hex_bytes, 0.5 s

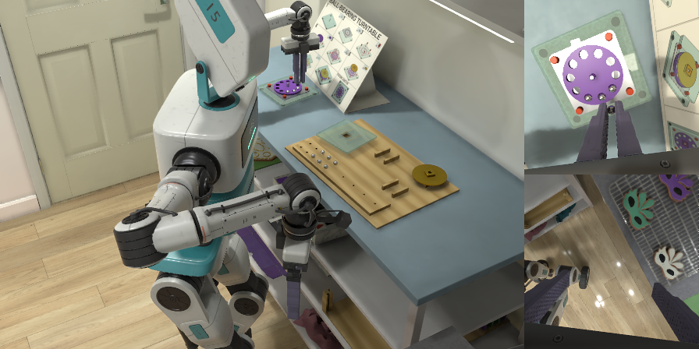R 60 997 901, 0 100 0, -18 0 -98, 128. L 118 1121 2022, 0 100 -2, 94 0 34, 11. Base. Camera 1194, -1 61 79, 100 2 0

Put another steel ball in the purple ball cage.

800800800800800800000A0B8859127EC80D79DFF0800800800
